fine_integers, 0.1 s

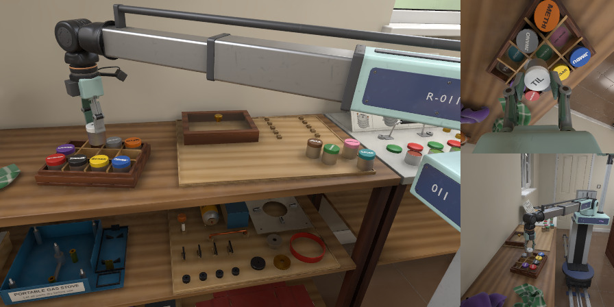R 798 -554 135, -1 0 -100, -52 86 0, 45. Base. Camera 641 277 487, -23 -84 -49, -97 24 4
79765,-55375,13495,8384,-30194,19,4500,0,0,0

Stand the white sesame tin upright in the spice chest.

83099,-55431,12648,8395,-30225,28,3517,0,0,0
